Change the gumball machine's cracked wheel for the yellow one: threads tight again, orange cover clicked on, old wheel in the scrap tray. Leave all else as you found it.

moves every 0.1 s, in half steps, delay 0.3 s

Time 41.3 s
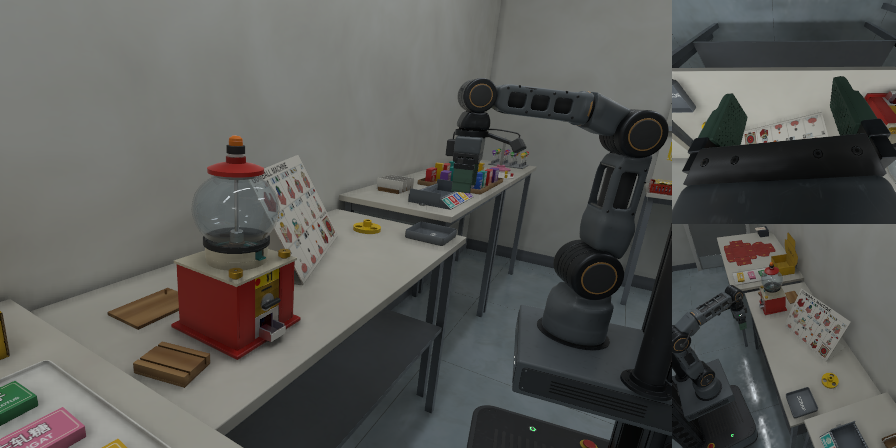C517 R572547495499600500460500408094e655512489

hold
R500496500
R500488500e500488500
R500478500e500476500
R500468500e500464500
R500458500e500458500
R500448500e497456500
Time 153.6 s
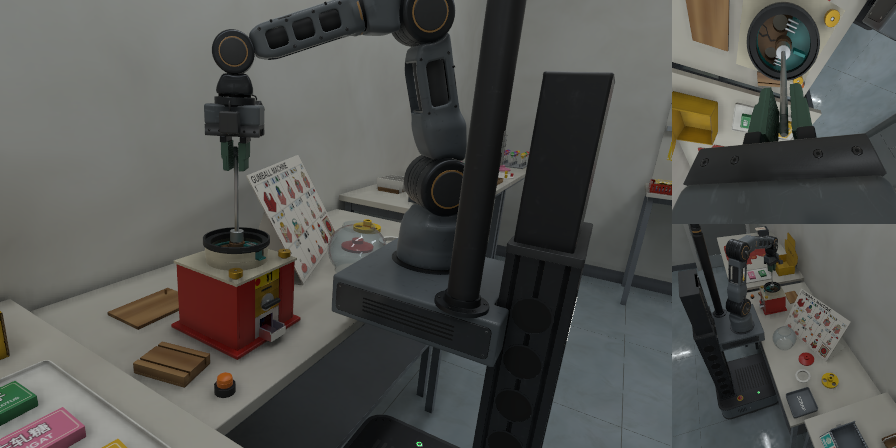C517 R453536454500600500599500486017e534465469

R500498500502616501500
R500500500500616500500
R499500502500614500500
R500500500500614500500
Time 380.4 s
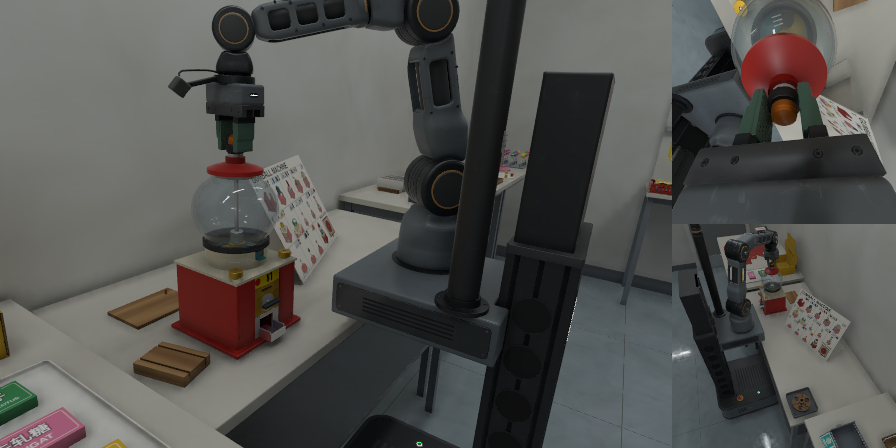C517 R453527454499600500428500569031e535465469

hold
hold
R500496500501500498514
hold
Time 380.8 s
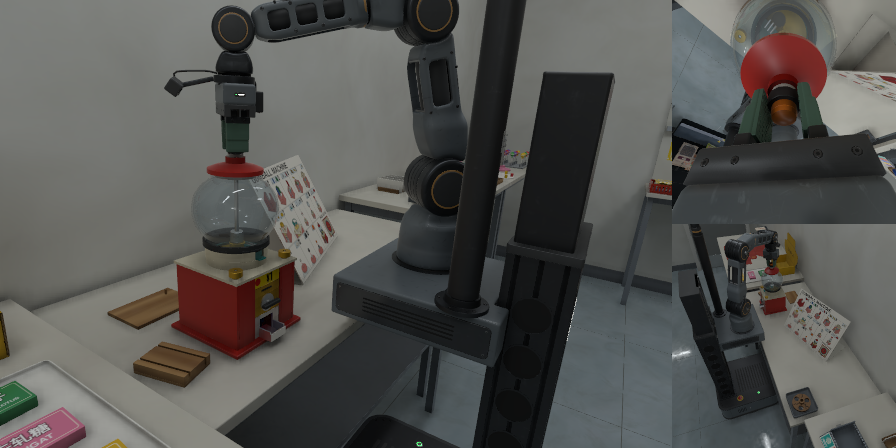C517 R453527454499600500462500592031e535465469

hold
hold
hold
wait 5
R500502500498476499500
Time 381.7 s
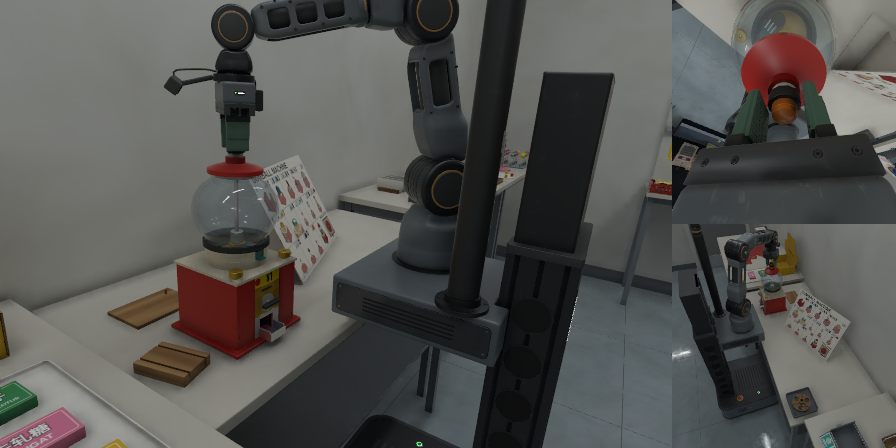C517 R453526454499600500462500592045e535465469

R500500500498434499500
R500500500500404500500
R500500500500396500500
R500500500498394499500
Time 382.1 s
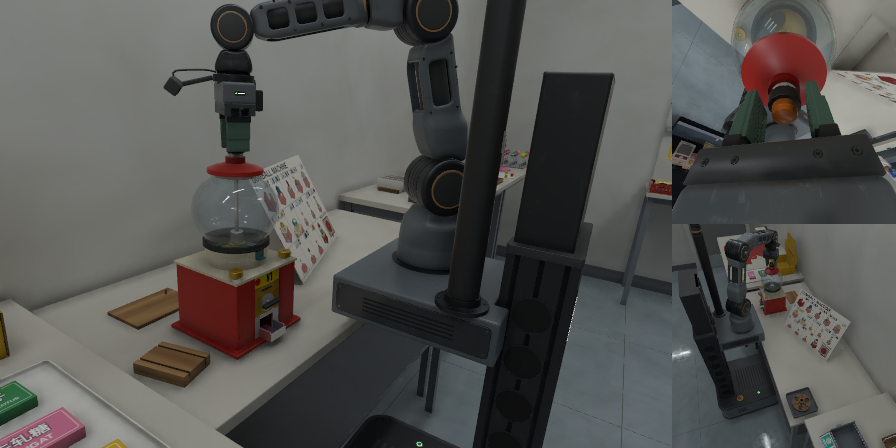C517 R453526454500600500456500590045e535465469

R500500500498394499500
R500500500500392500500
R500500500499392502500
R500500500498392499500
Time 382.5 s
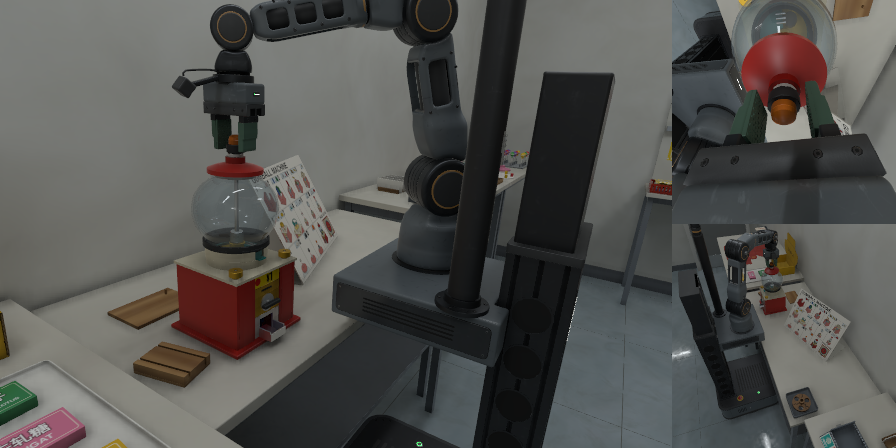C517 R453526453500600500407500538045e535465469

R502500501498394499500
R500500500500394500500
R500500500500392500500
R500500500500392500500
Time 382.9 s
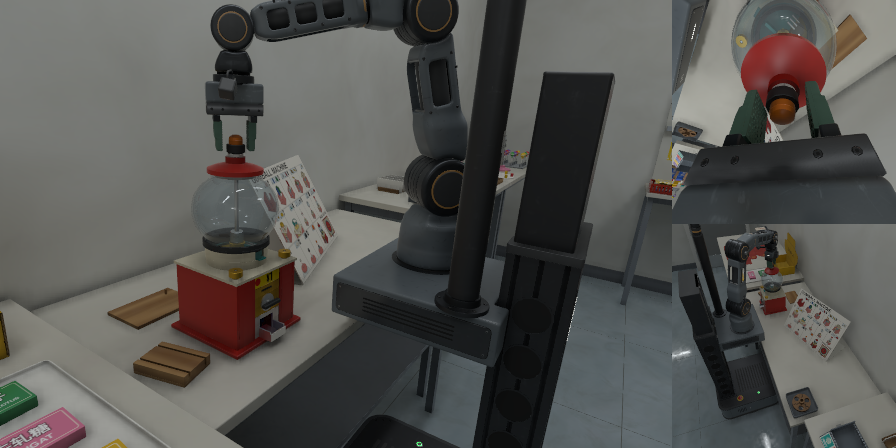C517 R453526453500600500408500461045e535465469

R500500500498392499500
R502498501498394499500
R499500502500394500500
R500500500500394500500
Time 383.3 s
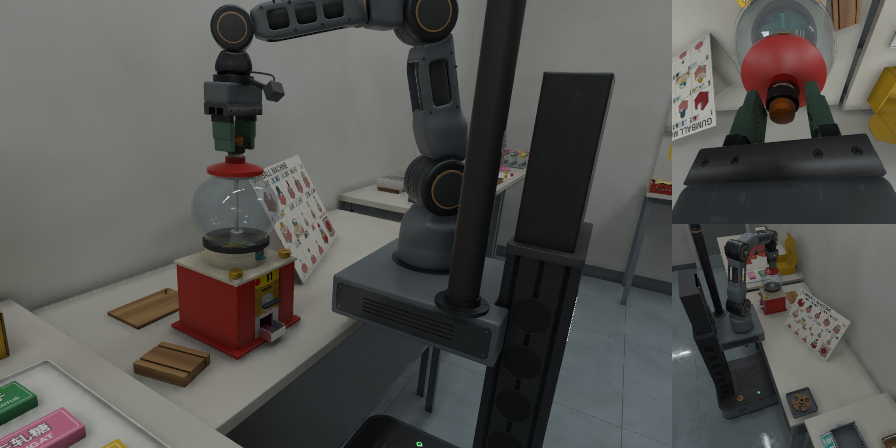C517 R453527453500600500462500407045e535465469

R500500500500392500500
R500500500498392499500
R500500500498394499500
R500500500500394500500
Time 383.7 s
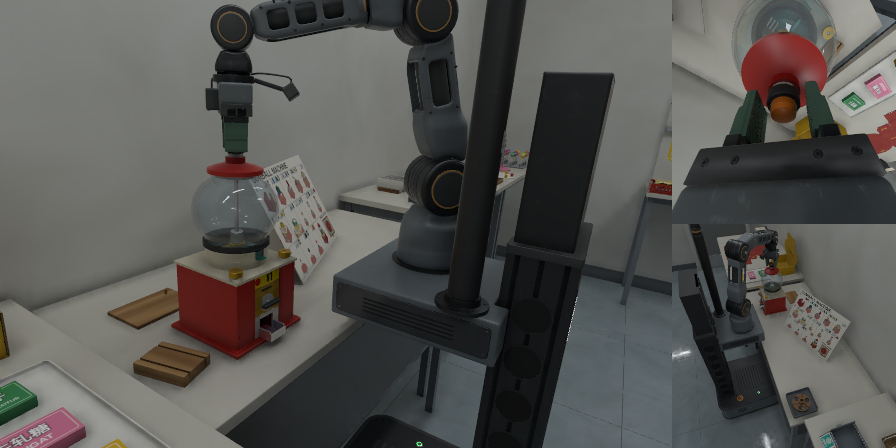C517 R453527454500600500538500408045e535465469

R500498500500392500500
R500498500500394500500
R500500500498392499500
R500500500498392499500
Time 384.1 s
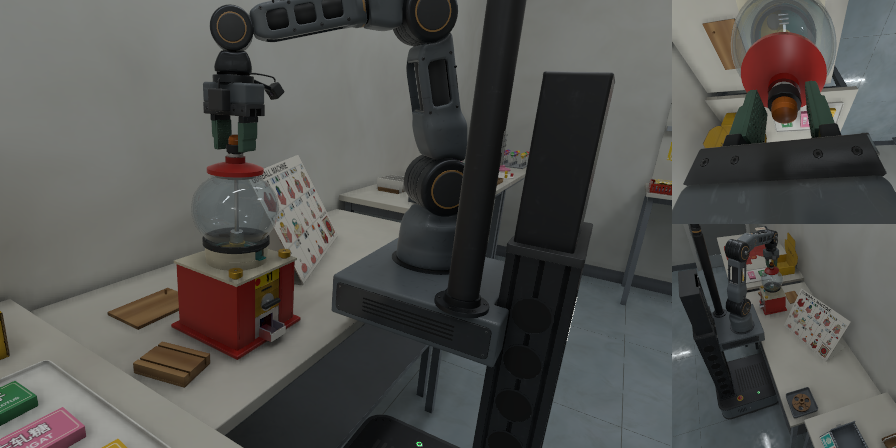C517 R453527454500600500592500461045e535465469

R500500500500392500500
R500500500499392502500
R500500500497392500500
R500500503498394499500
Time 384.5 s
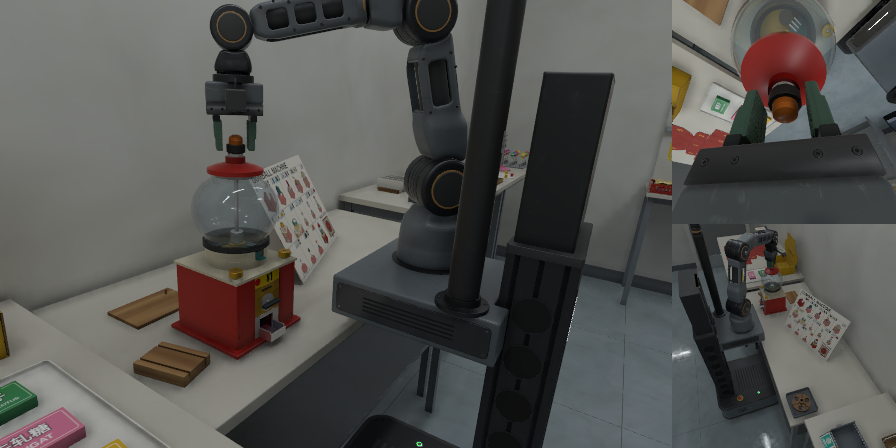C517 R453526453500600500593500537045e535465469

R500500500500392500500
R500500500500416500500
R500500500500458500500
hold
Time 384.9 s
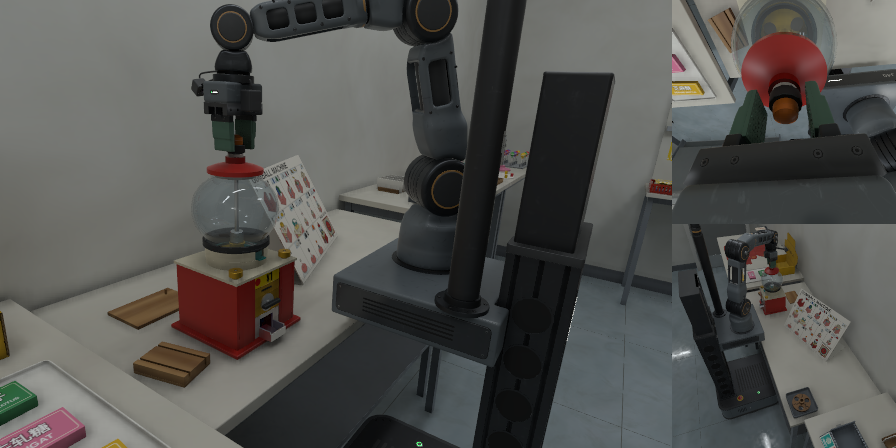C517 R453526454500600500539500592045e535465469

hold
hold
hold
hold
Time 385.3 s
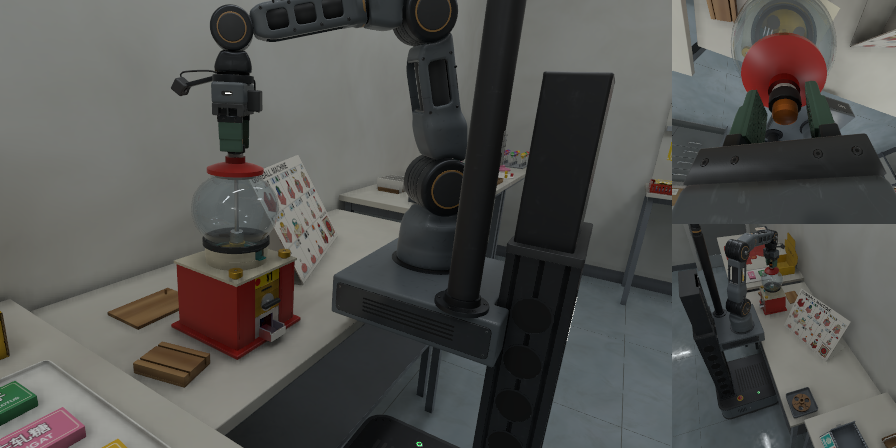C517 R453527454500600500501500600045e535465469

R502502501
hold
R500502500
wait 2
R500500500500500500460
R502500501500500500460
R500500500500500500460
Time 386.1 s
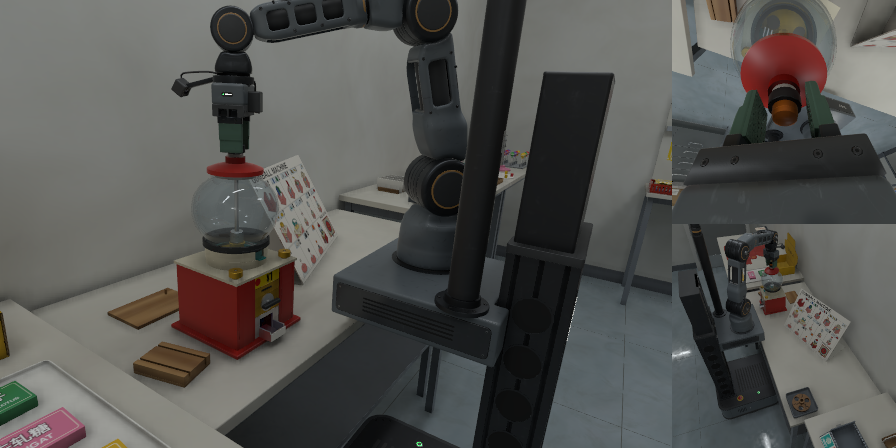C517 R453527454500600500502500600045e535465469

hold
R500500500500500500464
hold
R500500500500508500500
R500500500500546500500
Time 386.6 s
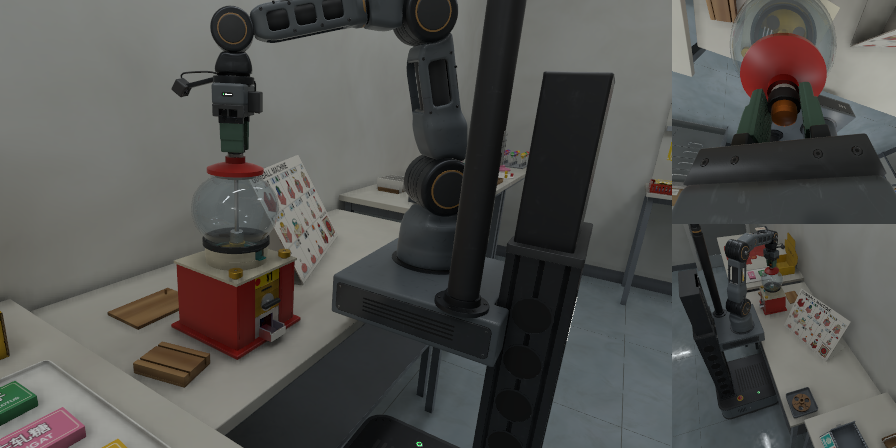C517 R453527454500600500502500600033e535465469

R500500500500588500500
R500500500500610500500
R500500500502616501500
R501500498502614501500
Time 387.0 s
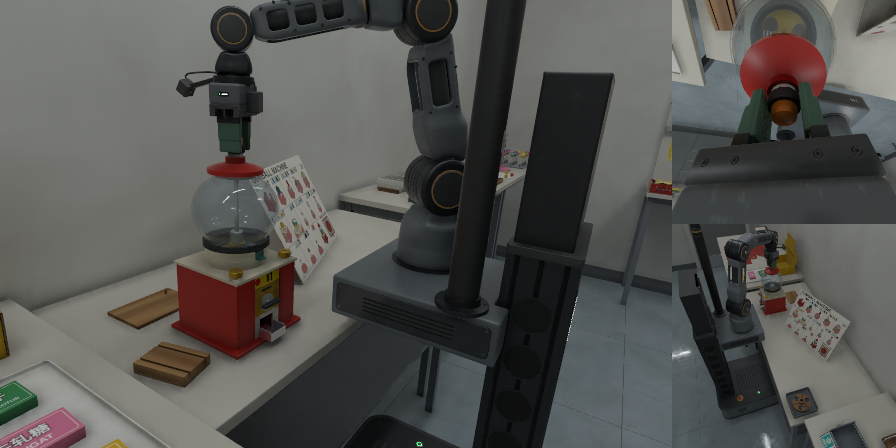C517 R453527454500600500524500597033e535465469

R498500499502614501500
R498500499501616498500
R498500499501614498500
R500500497503616500500
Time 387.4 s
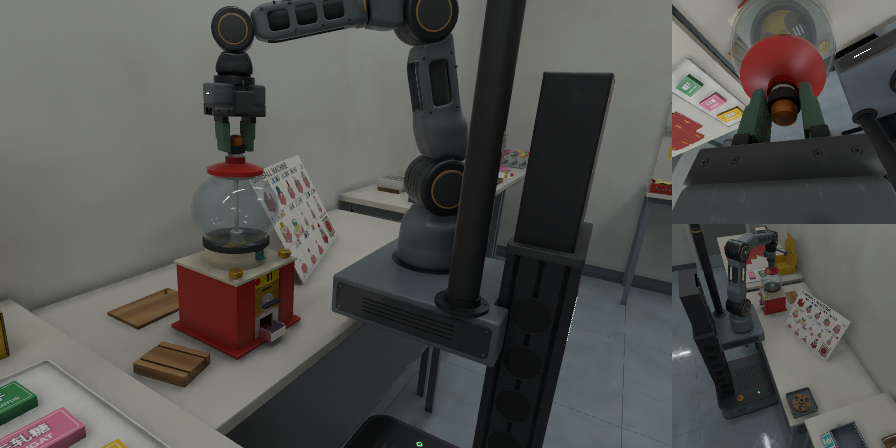C517 R453527454500600500588500548033e535465469

R498500499503614500500
R498498499500614500500
R498498499500616500500
R497498498500616500500
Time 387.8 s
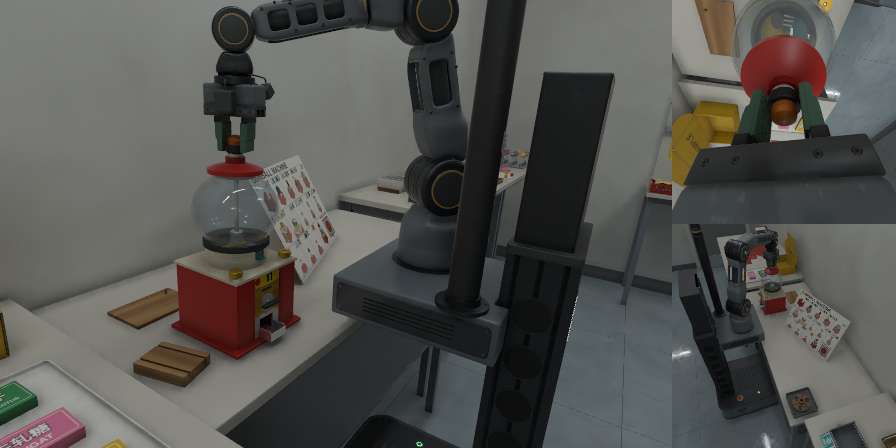C517 R453527454500600500594500467033e535465469

R497498498502614501500
R498498499502614501500
R498498499502614501500
R497498500502614501500
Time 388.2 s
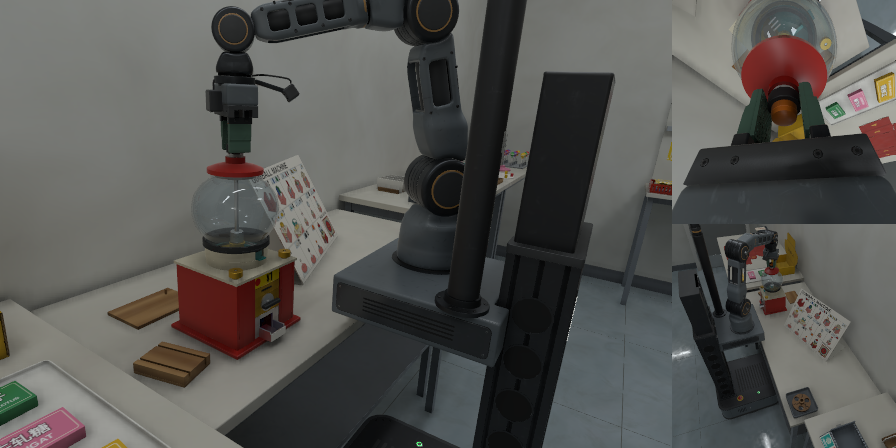C517 R453527454500600500537500407033e535465469

R497498500503614500500
R497498500503614500500
R497498500503614500500
R497498500503616500500
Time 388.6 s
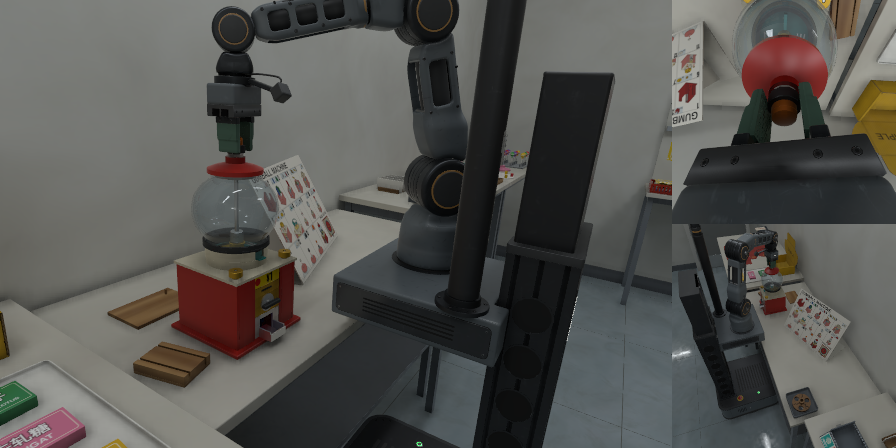C517 R453527454500600499457499410033e535465469

R497498500503616500500
R499498502503616500500
R499498502501614498500
R499498502501614498500
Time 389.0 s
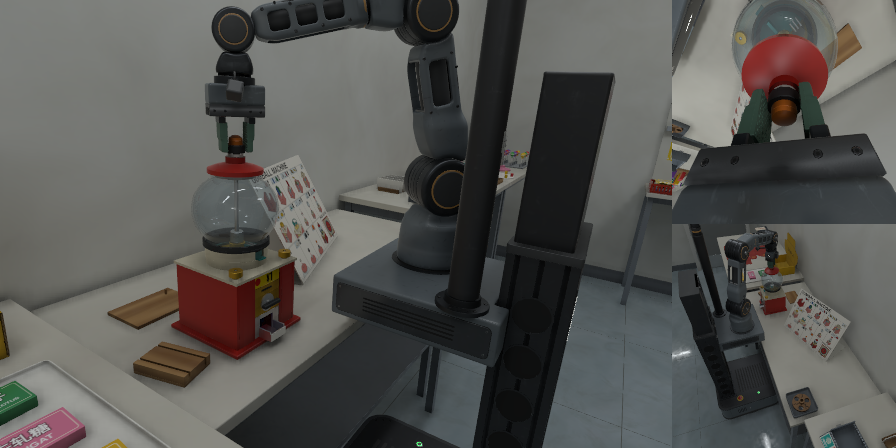C517 R453527454500600499404499472033e535465469

R500498500501614498500
R500498500501616498500
R500498500501608498500
R500498500501568498500
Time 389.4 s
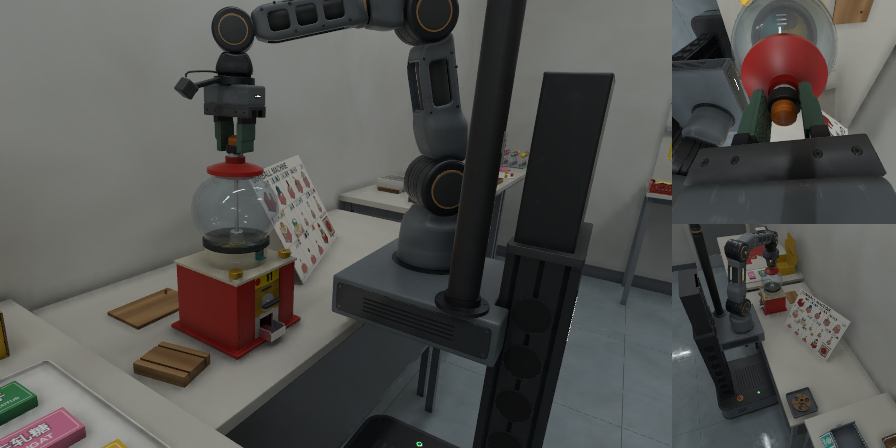C517 R453527454499600500415500552033e535465469

hold
R500498500500504500500
hold
hold
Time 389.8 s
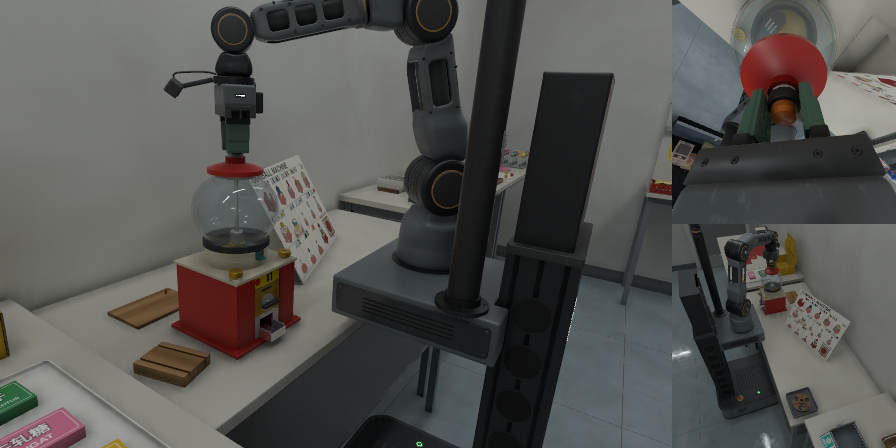C517 R453527454500600500461500592033e535465469

hold
hold
R500496500
hold
hold
R500496500500500500511
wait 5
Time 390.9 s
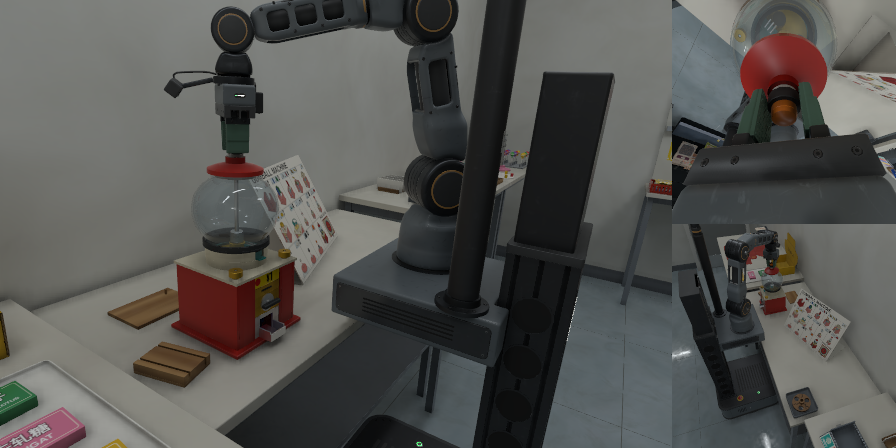C517 R453527454500600500461500592036e535465469

R500500500500476500500
R500500500500430500500
R500500500500398500500
R500500500498388499500
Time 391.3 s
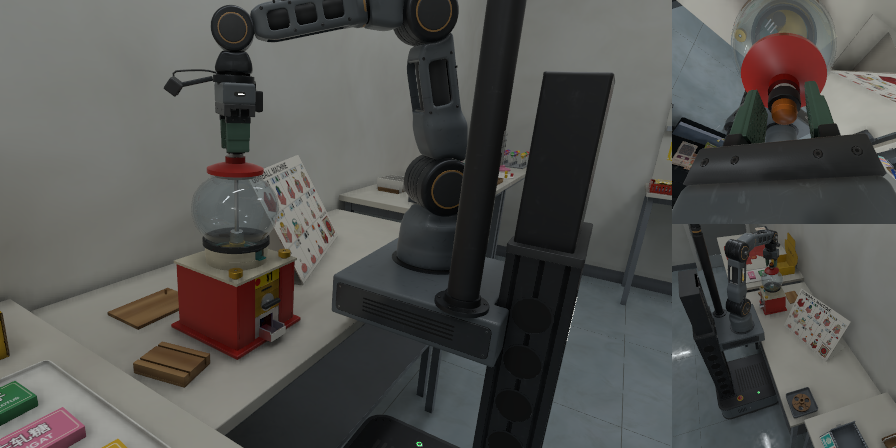C517 R453527454500600500460500591044e535465469

R500500500498386499500
R500500500500384500500
R500500500500384500500
R502500501500386500500
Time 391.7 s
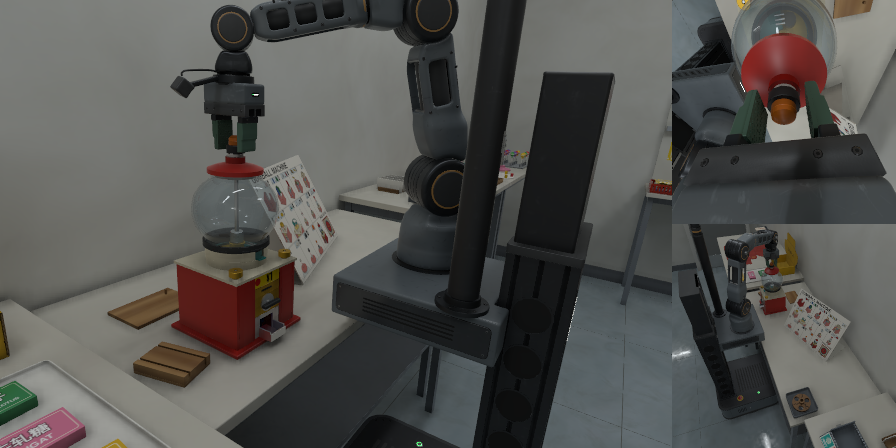C517 R453527454500600500409500542044e535465469

R500500500498386499500
R500500500498386499500
R500500500500384500500
R500500500500386500500
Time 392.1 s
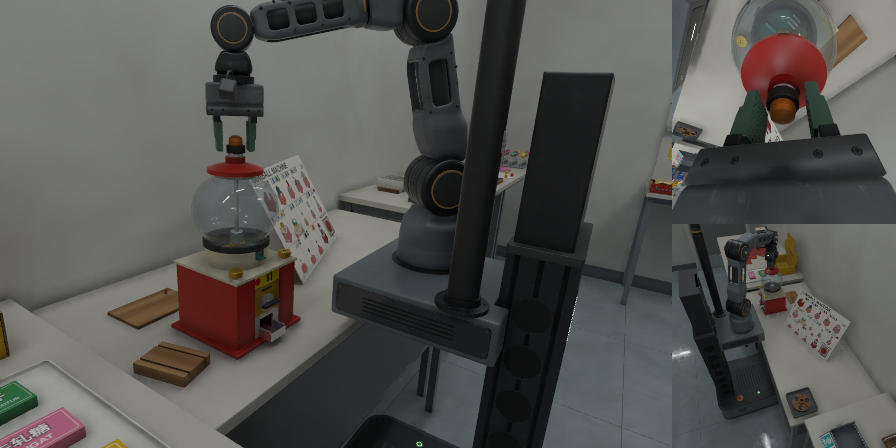C517 R453527454500600500408500461044e535465469

R500500500500386500500
R500500500498384499500
R502500501498386499500
R500500500500386500500
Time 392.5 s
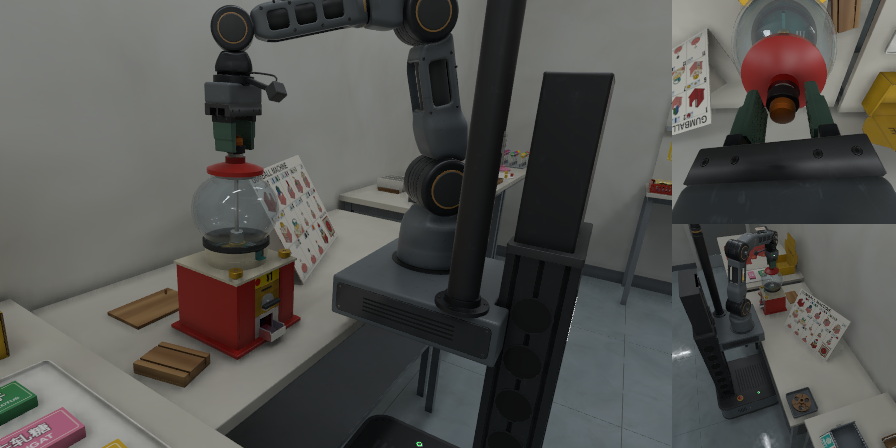C517 R453527453500600500468500405044e535465469

R500500500500386500500
R500500500500386500500
R500498500498384499500
R500498500498386499500
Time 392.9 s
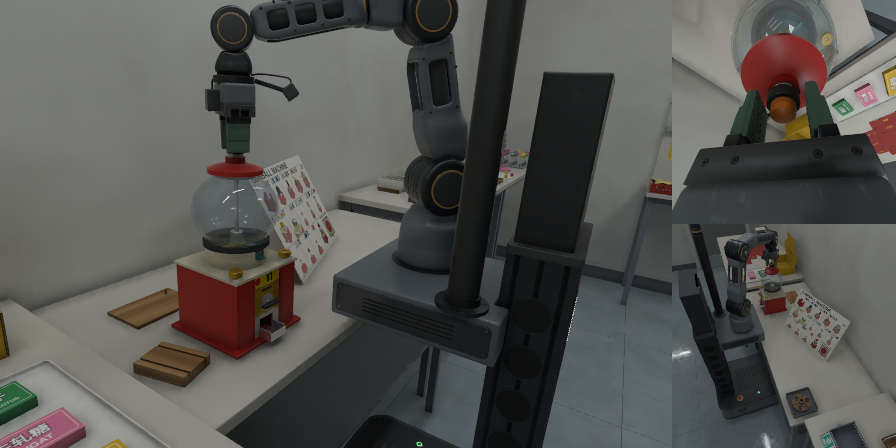C517 R453527453500600500549500413044e535465469

R500500500500386500500
R499500502500386500500
R500500500500384500500
R500500500498386499500
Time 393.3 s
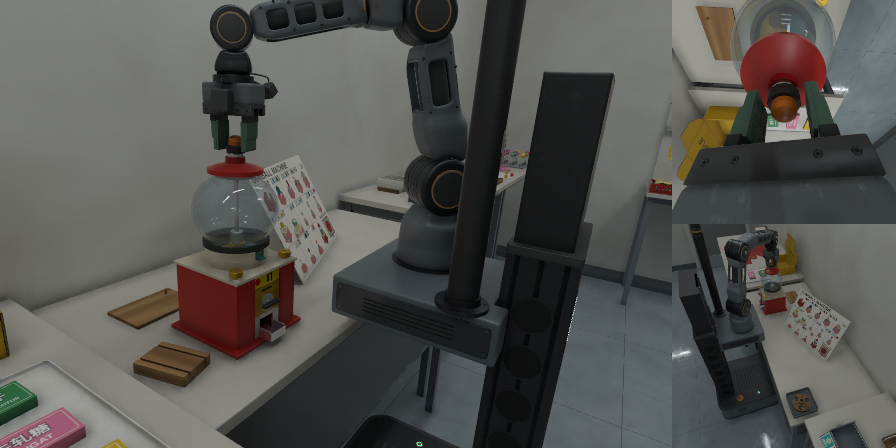C517 R453527453500600500597500478044e535465469

R500500500498386499500
R500500500498384499500
R500500500499386502500
R500500500499386502500
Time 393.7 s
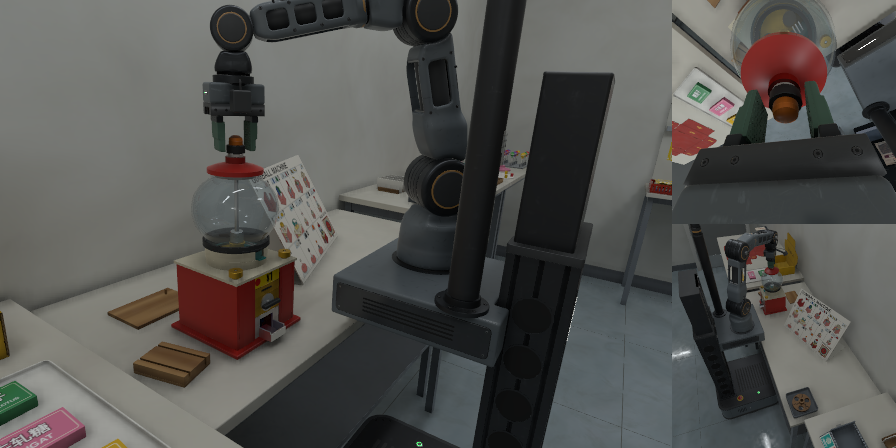C517 R453527453500600500582500558044e535465469

R502500501500412500500
R502500501500454500500
R500500500500486500500
hold
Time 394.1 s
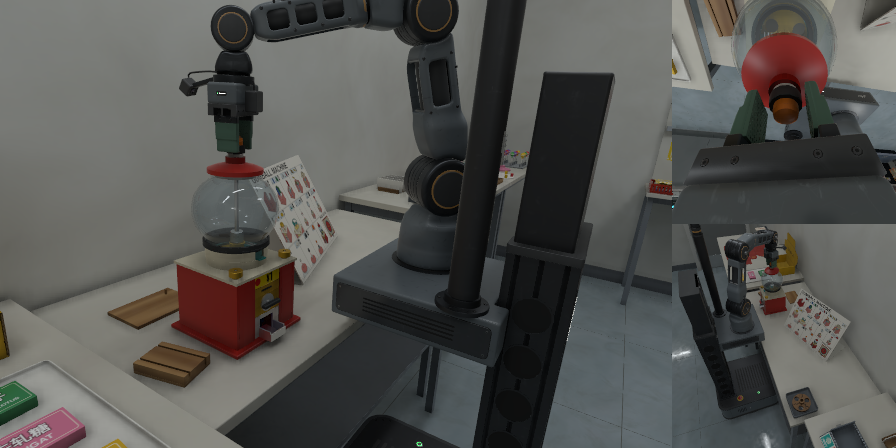C517 R453527453500600500514500599044e535465469

R500500500500502500460
R500500500500502500460
R500500500500500500460
hold
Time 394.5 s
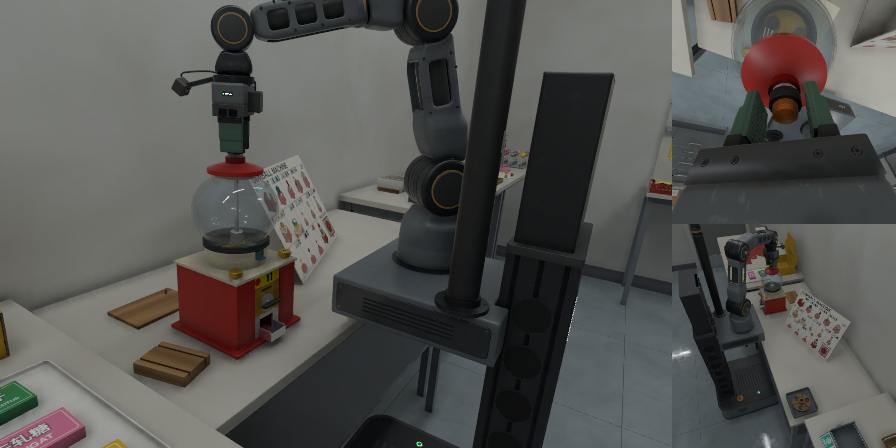C517 R453527453500600500502500600044e535465469

R500500500500500500460
R502498501498500499467
hold
R500498500500500500500
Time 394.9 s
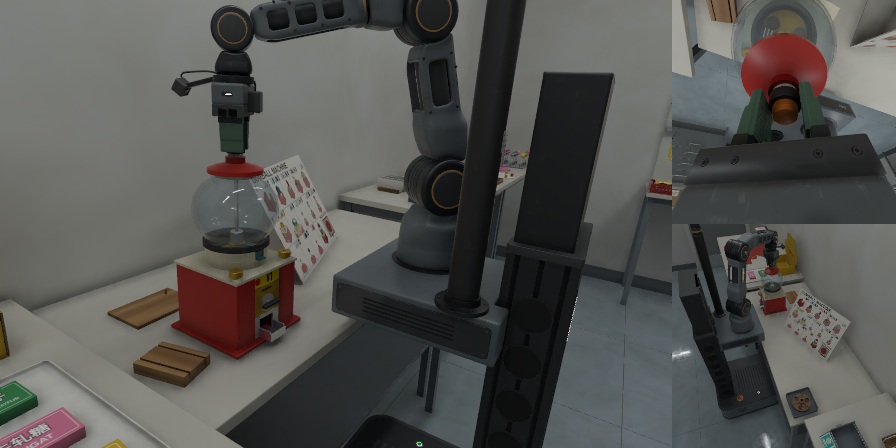C517 R453527454500600500502500600032e535465469

R501498498500526500500
R500498500500568500500
R500498500500600500500
R501498498502612501500
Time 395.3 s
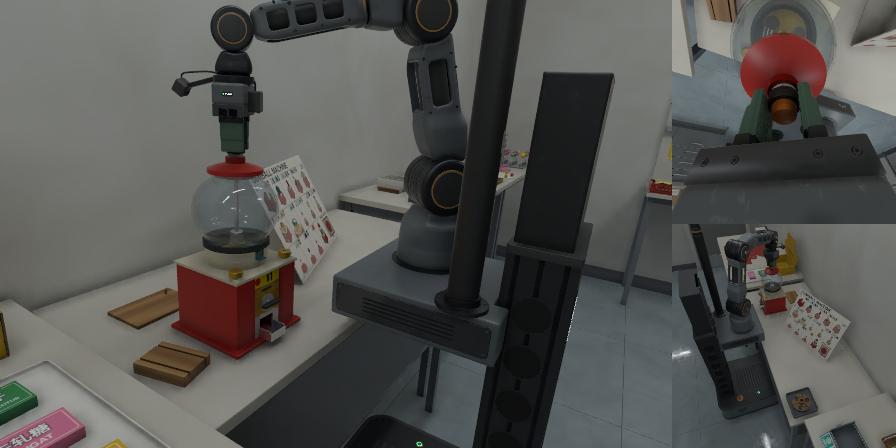C517 R453527454500600500504500600031e535465469

R500498497502612501500
R500498497500614500500
R500498497500612500500
R500498497500614500500
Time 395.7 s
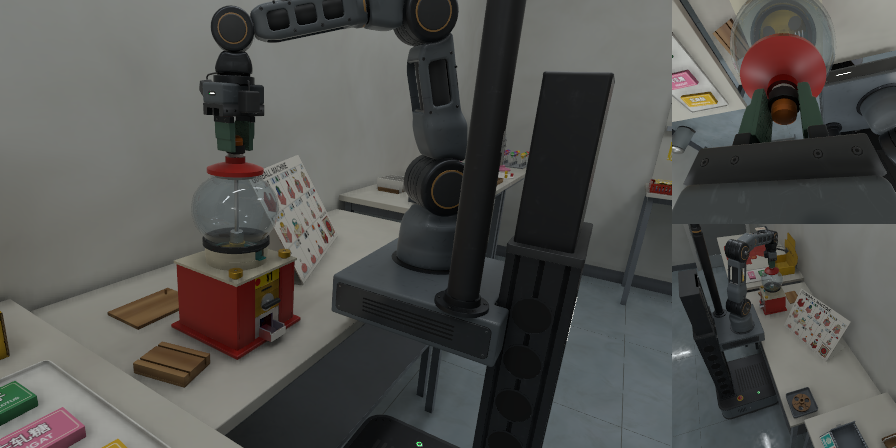C517 R453527454500600500569500573031e535465469

R500498497500614500500
R500498497502614501500
R497498498503614500500
R497498498501614498500
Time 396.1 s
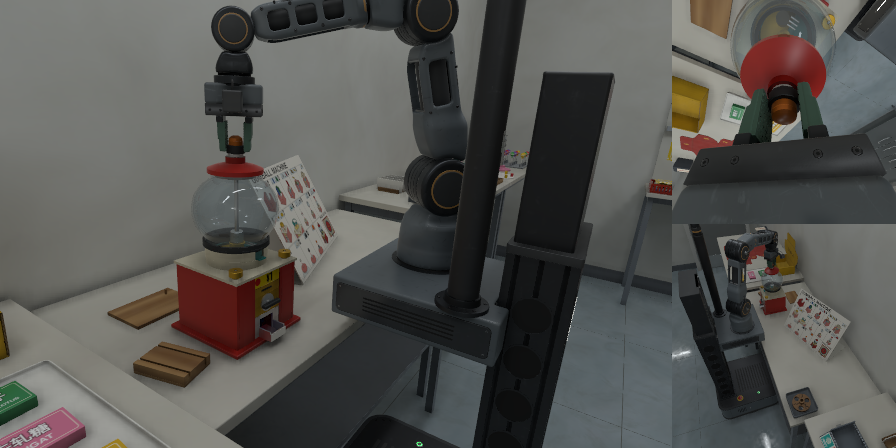C517 R453527454500600500600500500031e535465469

R497498498502614501500
R497498498502612501500
R497498498502612501500
R497498498502612501500
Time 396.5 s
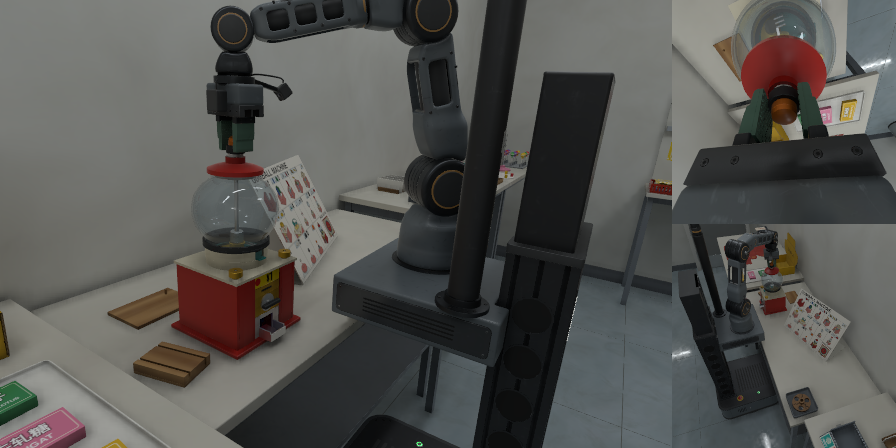C517 R453527454501600500568499426031e535465469

R497498498502612501500
R496498499503612500500
R496498499503614500500
R497498500503614500500
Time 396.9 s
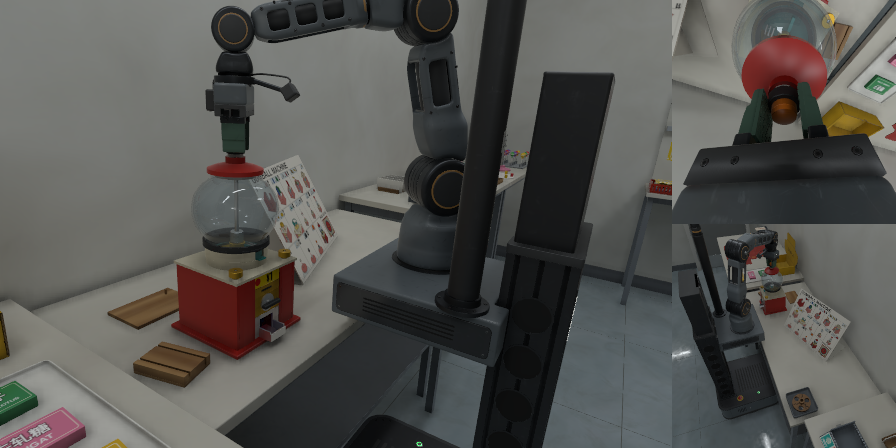C517 R453527454500600499492499400031e535465469

R497498500503614500500
R497498500503612500500
R497498500503612500500
R497498500501614498500
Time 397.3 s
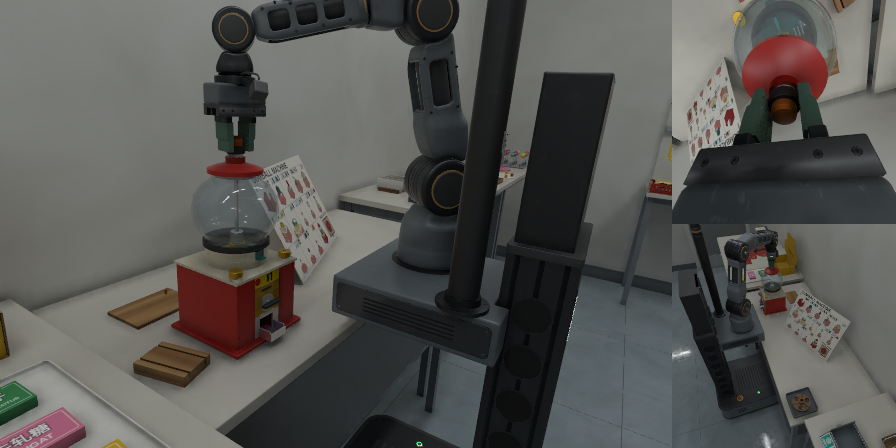C517 R453527454500600499421499438031e535465469

R497498500501614498500
R499498502501614498500
R499498502501616498500
R500498500501616498500
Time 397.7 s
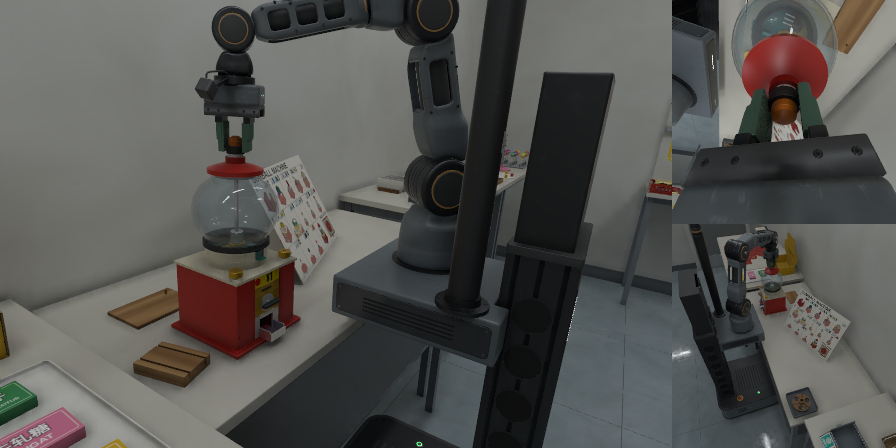C517 R453527453499600500401500515031e535465469

R500498500500592500500
R500498500502550501500
hold
hold
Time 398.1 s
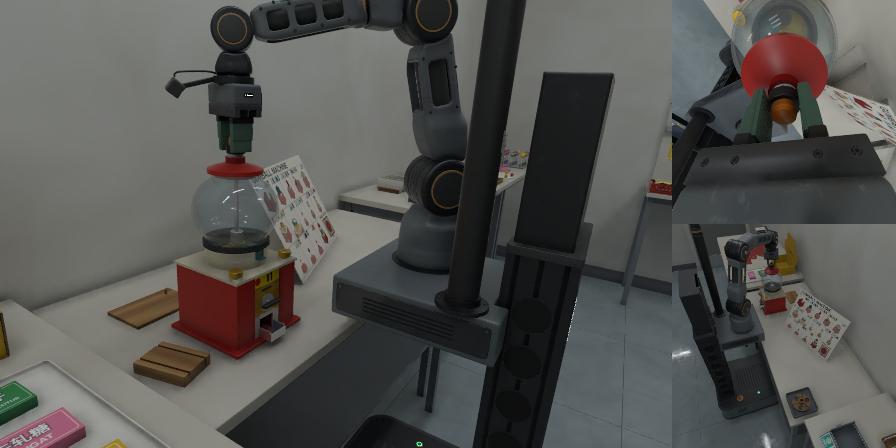C517 R453527454500600500441500581031e535465469

hold
R500498500500504500517
hold
hold
hold
